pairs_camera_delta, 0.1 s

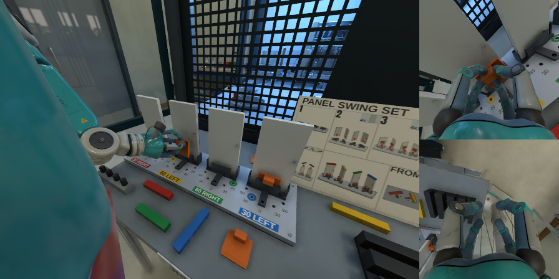R 419 224 -50, 0 85 52, -87 25 -42, 36, tips 0 -24 123, 25 0 123, 0 25 123, -25 0 123. L -102 11 469, 68 -3 73, 72 24 -66, 21, tips 0 17 121, 12 0 122, 0 -17 122, -13 0 122. Base. Head 49 31. Camera 382, 0 -85 -52

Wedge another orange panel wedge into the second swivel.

R: position x=+0 y=+0 z=+0 grip=+1 thumb thumb_x=+0 thumb_y=+0 thumb_z=-1 index index_x=+0 index_y=+0 index_z=+1 ring ring_x=-1 ring_y=+0 ring_z=+0 | L: position x=-6 y=-4 z=+12 rotation rx=+10.5 ry=-7.8 rz=-6.5 grip=-15 thumb thumb_x=+0 thumb_y=-29 thumb_z=-23 index index_x=-36 index_y=-3 index_z=-31 middle middle_x=+1 middle_y=+40 middle_z=-38 ring ring_x=+35 ring_y=-3 ring_z=-28
